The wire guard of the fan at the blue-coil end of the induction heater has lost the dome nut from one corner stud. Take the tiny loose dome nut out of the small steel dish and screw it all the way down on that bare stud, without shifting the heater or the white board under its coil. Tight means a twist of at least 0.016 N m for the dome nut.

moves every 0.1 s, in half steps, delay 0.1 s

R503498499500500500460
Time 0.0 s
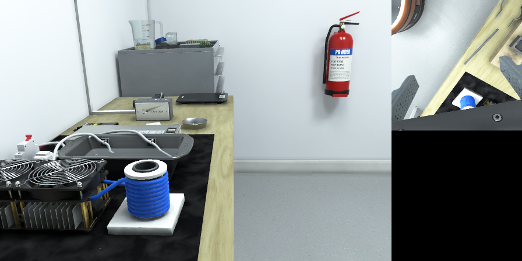C518 R527501313500600500423500436110

R500502517
R496508545500498500500
R489516583500496500500
R485522612500492500500
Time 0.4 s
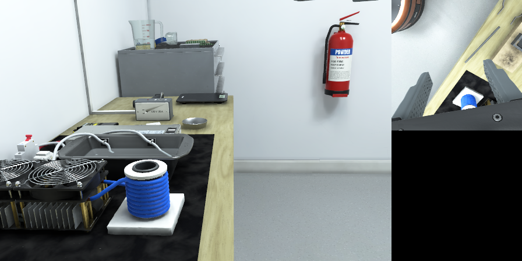C518 R526502319500600500424500435070

R481528629500492500500
R481528636500492500500
R480530637502492501500
R480530637502492501500
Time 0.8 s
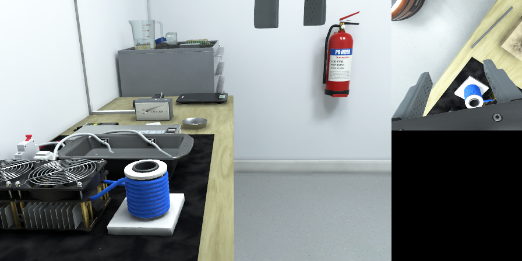C518 R522507341500600499427500432070

R480532639502492501500
R480532639502492501500
R482532640502492501500
R480530637501492503500
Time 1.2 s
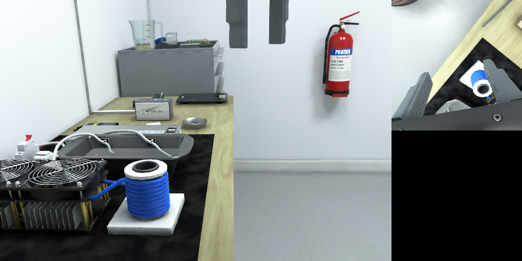C518 R518513365500600499430500428070

R480532637501492503500
R480532637502492501500
R480534637502492501500
R480534637502492501500
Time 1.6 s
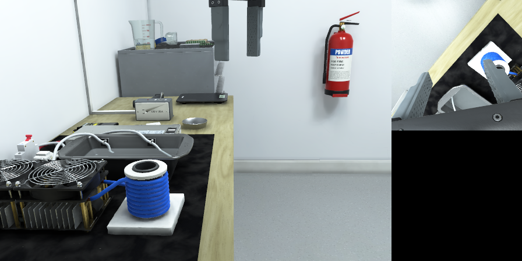C518 R515518385500600499433499426070

R480534637502492501500
R480534637502492501500
R480534637502492501500
R481538636500492500500
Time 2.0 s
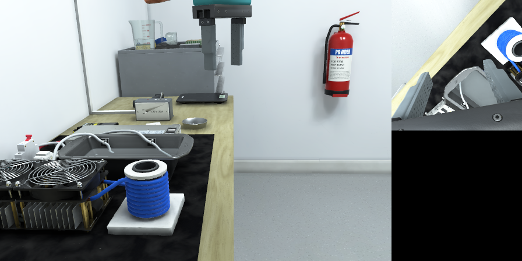C518 R510525412500600499437499422070

R481538636500492500500
R479538635502492501500
R479538635502492501500
R481538636502492501500
